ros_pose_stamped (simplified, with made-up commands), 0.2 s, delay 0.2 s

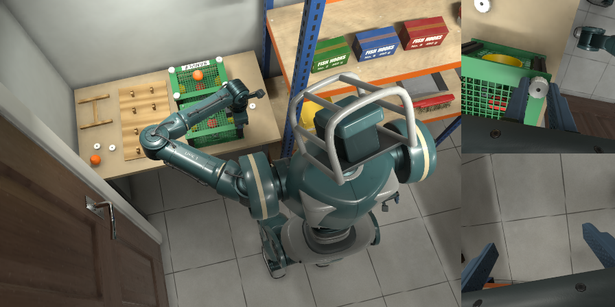R 56 -376 435, -29 -25 -92, -7 97 -24, 110. L 381 193 920, 0 1 -100, -100 1 0, 24. Base. Camera -277 307 2205, 39 -4 -92, -23 -97 -5
right_pose: {position: {x: 0.0558, y: -0.3755, z: 0.4348}, orientation: {x: 0.015, y: -0.980, z: 0.125, w: 0.151}}
right_gripper: {position: 0.1100}
left_pose: {position: {x: 0.3806, y: 0.1925, z: 0.9199}, orientation: {x: -0.702, y: 0.712, z: 0.003, w: 0.001}}
left_gripper: {position: 0.0239}
base: {forward: 0.0000, left: 0.0000, turn_left: 0.000}

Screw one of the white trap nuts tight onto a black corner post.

right_pose: {position: {x: 0.0558, y: -0.3754, z: 0.4348}, orientation: {x: 0.015, y: -0.980, z: 0.125, w: 0.151}}
left_pose: {position: {x: 0.3806, y: 0.1925, z: 0.9169}, orientation: {x: -0.688, y: 0.726, z: 0.003, w: 0.002}}
left_gripper: {position: 0.0214}
